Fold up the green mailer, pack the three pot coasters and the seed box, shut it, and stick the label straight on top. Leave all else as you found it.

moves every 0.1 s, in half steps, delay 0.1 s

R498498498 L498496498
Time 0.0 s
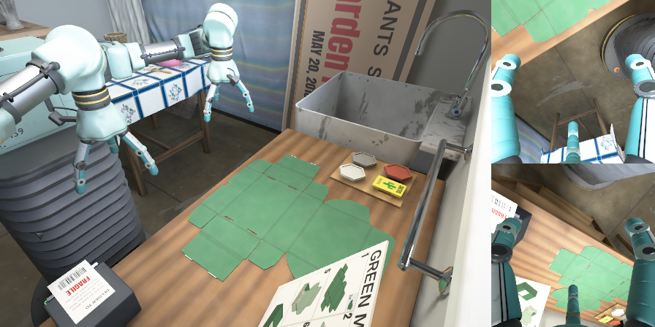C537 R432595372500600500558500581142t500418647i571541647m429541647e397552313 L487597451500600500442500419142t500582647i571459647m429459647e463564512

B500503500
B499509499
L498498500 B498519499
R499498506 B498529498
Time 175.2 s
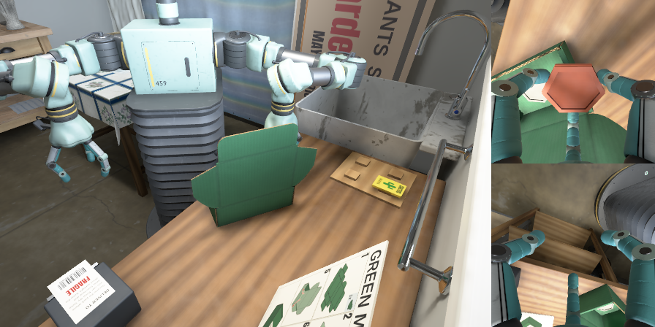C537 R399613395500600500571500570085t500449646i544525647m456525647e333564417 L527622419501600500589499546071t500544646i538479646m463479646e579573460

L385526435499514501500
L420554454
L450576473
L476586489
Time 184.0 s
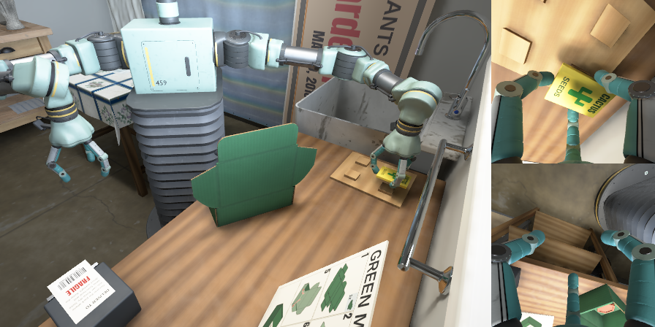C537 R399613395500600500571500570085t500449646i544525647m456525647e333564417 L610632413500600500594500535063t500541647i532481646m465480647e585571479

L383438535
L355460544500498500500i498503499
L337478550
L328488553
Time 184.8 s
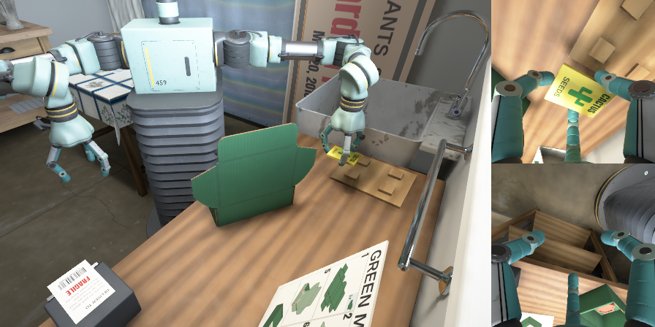C537 R399613395500600500571500570085t500449646i544525647m456525647e333564417 L571621424501600499593499536063t500541647i532482646m465480647e587566493

L317498506e486518399
L320500482501498501500
L325500458
L330500437
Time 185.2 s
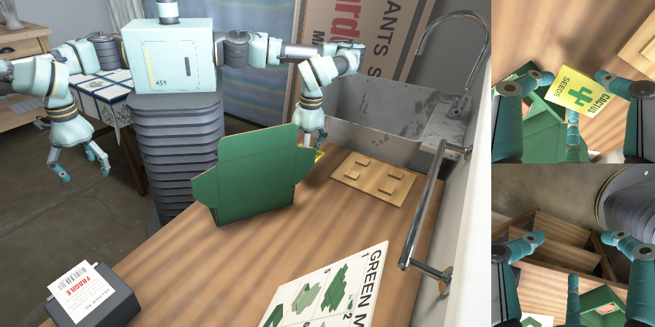C537 R399613395500600500571500570085t500449646i544525647m456525647e333564417 L544621426501600499593499536063t500541647i532482646m465480647e586569482

L335500424
L340502419
L353508423
L374518434
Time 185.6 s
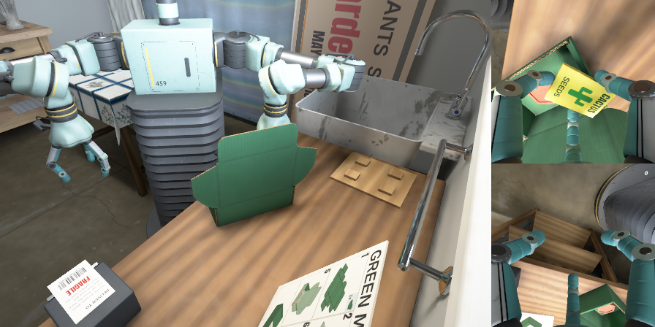C537 R399613395500600500571500570085t500449646i544525647m456525647e333564417 L519622416501600500593499537063t500541647i532482646m465480647e576573455

L407542452
L439566469
L468576483
L486574494
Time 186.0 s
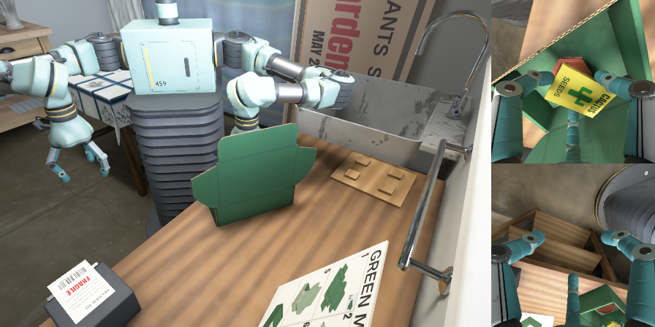C537 R399613395500600500571500570085t500449646i544525647m456525647e333564417 L504625407501600500593499537063t500541647i532482646m465480647e564578439

L496562498
L499548501499500501500t500494499i499502500m505506499
L500530503t500498500i500501500m502502500
L500516503t500501500i501500500m499500500
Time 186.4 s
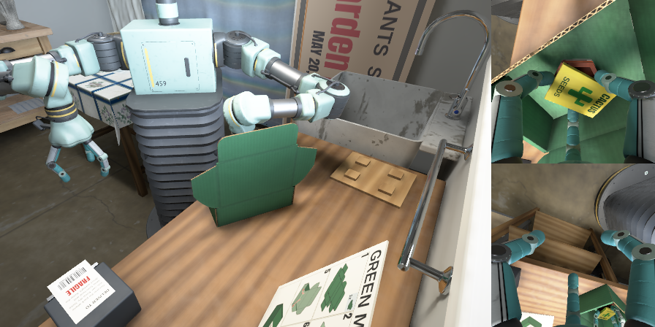C537 R399613395500600500571500570085t500449646i544525647m456525647e333564417 L501637406500600500593500537063t500541647i532482646m465480647e563584439

Lt500502500i502499500m498499500
Lt500503500i503498500m496498500
Lt500505500i504497500m496498500
Lt500512500i510494500m491495500
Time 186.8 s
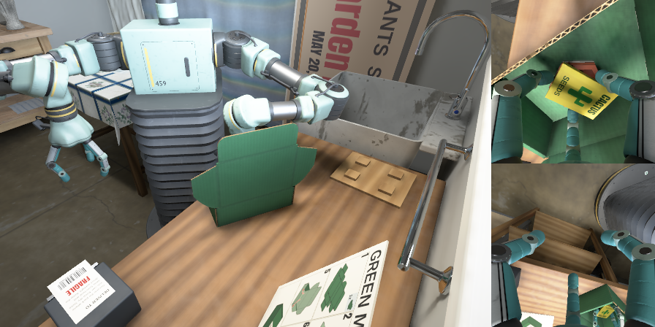C537 R399613395500600500571500570085t500449646i544525647m456525647e333564417 L501639406500600499593500537068t500542646i534481646m462478646e563586439

Lt500513500
Lt500512500i507496500m496498500
Lt500502500
Lt500497500
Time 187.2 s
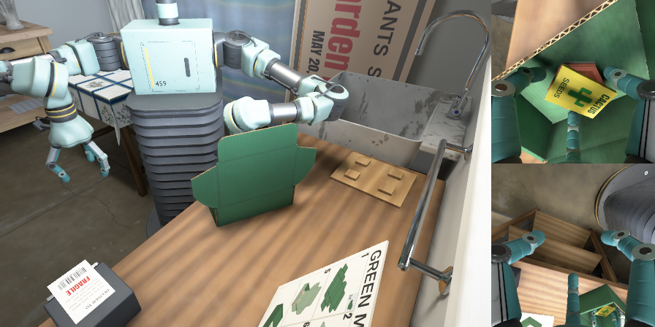C537 R399613395500600500571500570085t500449646i544525647m456525647e333564417 L501640406500600500593500537089t500555646i543475646m455474646e563586439

hold
hold
hold
L499492501
L499468501
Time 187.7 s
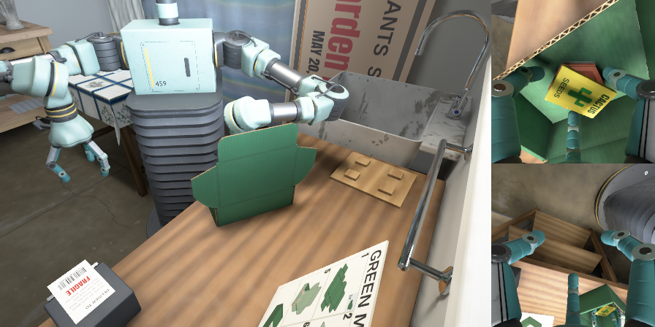C537 R399613395500600500571500570085t500449646i544525647m456525647e333564417 L501640406500600500593500537088t500552646i544475646m455474646e563586439

L499438501
L498404504500504500500
L497388508500510500500
L497400511500528500500
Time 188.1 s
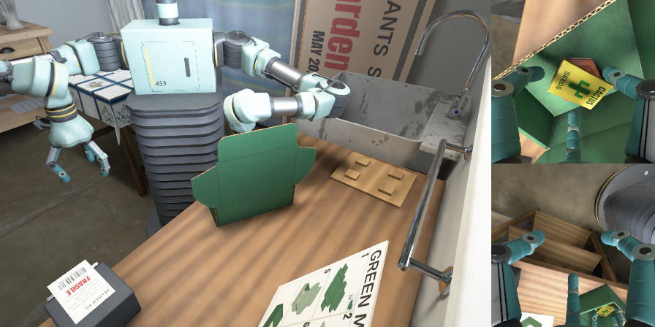C537 R399613395500600500571500570085t500449646i544525647m456525647e333564417 L501633406500600500593500537088t500552646i544475646m455474646e563582438

L495424513500548500500
L497448511500562500500
L497460511501570499500
L495466513500572500500
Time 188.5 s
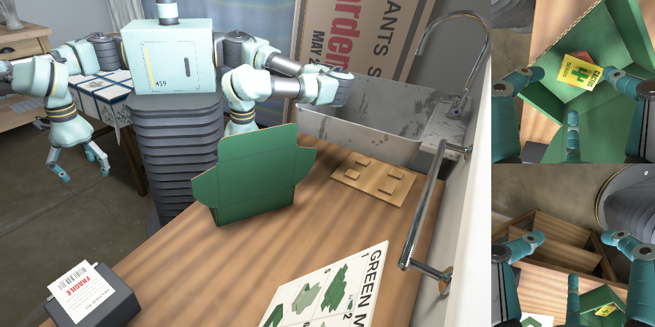C537 R399613395500600500571500570085t500449646i544525647m456525647e333564417 L501620407500600500598500519088t500552646i544475646m455474646e563573437

L494466514500574500500t500499500i498501500m502501500
L494466514500574500500i500500501m501500500
L494466514500574500500i500500501
L494466514500574500500i501500500
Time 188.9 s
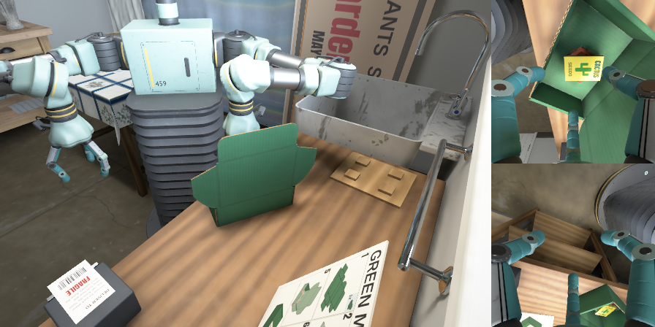C537 R399613395500600500571500570085t500449646i544525647m456525647e333564417 L500616408500600500599500486086t500552646i544475646m456475646e563568437

L494468514500572500500
L497476511500554500500
hold
L498492504
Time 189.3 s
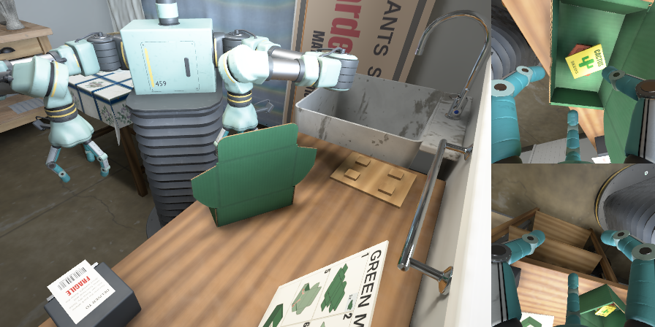C537 R399613395500600500571500570085t500449646i544525647m456525647e333564417 L499611410500600500587500450086t500552646i544475647m456474646e563563437

hold
hold
hold
hold
hold
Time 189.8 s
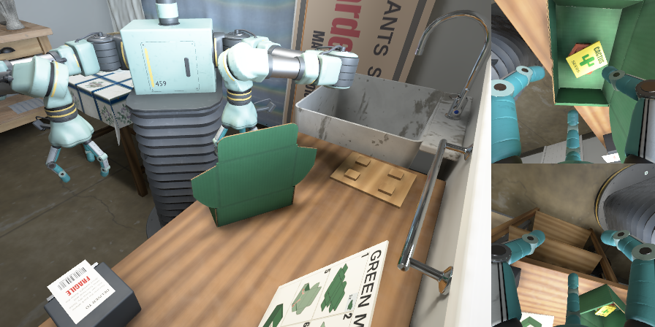C537 R399613395500600500571500570085t500449646i544525647m456525647e333564417 L499610411500600500581500442086t500552646i544475647m456474646e563562437

L500498503
hold
L503498503
hold
hold
L500498503
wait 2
B498502504
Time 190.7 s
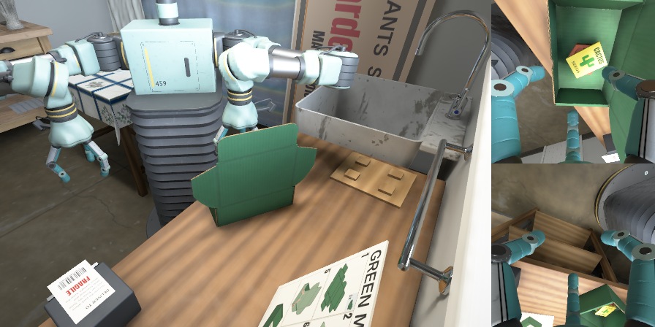C537 R399613395500600500571500570085t500449646i544525647m456525647e333564417 L499610411500600500582500442086t500552646i544475647m456474646e564562437

B492507517
B483514536
B474520553
B469524564
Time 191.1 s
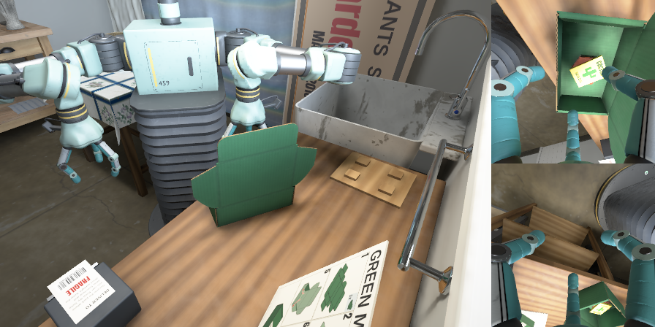C537 R408614396501600500567499574085t500449646i544525647m456525647e339564415 L507611418500600501585500447086t500552646i544475647m456474646e569562446

B467525568
B469524564
B474520553
B482514537
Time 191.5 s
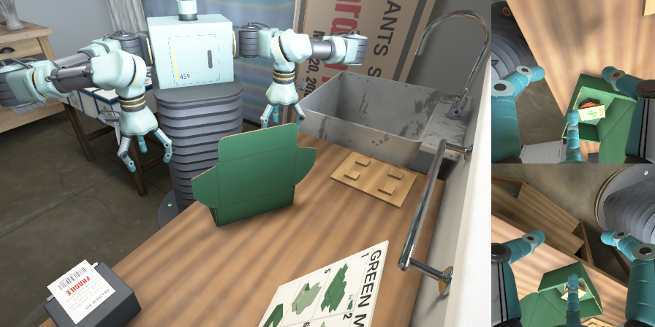C537 R435613406500600499554501584085t500449646i544525647m456525647e365564412 L529610444499600500593500462086t500552646i544475647m456474646e586562483

B491507519
hold
hold
hold
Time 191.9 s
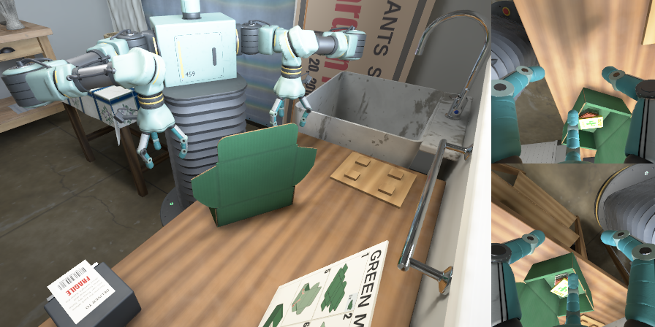C537 R445613410500600500548500588085t500449646i544525647m456525647e375564412 L536611455500600500595500468086t500552646i544475647m456474646e590562498

hold
hold
hold
hold
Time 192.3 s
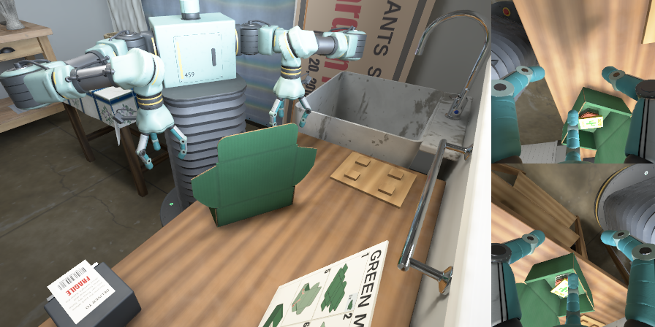C537 R445613410500600500548500588085t500449646i544525647m456525647e375564412 L536611454500600500595500468086t500552646i544475647m456474646e590562498

hold
E498500
E484499
E455496
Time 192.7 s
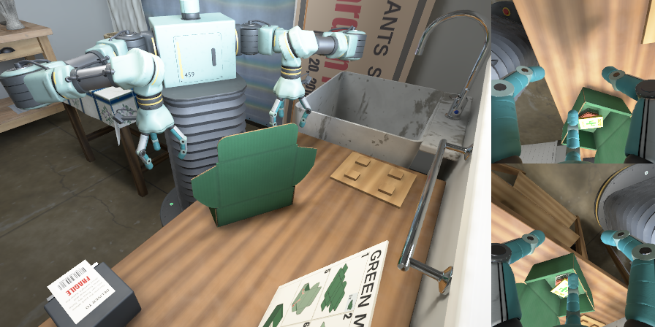C537 R445613410500600500548500588085t500449646i544525647m456525647e375564412 L536611454500600500595500468086t500552646i544475647m456474646e590562498

E420493
E390491
E376490
E380490
